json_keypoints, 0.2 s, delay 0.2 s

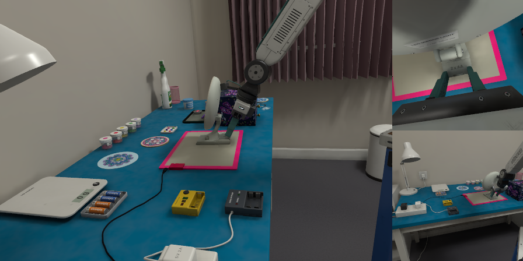R 729 464 45, 31 34 -89, 73 -68 0, 45. Camera -26 1000 364, 84 -45 -32, -50 -86 -9
{"arm": {"points": [692.2, 423.4, 152.1, 705.7, 485.7, 45.4, 753.2, 441.9, 45.4]}}

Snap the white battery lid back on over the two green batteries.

{"arm": {"points": [668.0, 397.6, 197.8, 675.9, 465.0, 91.1, 734.6, 410.9, 91.1]}}
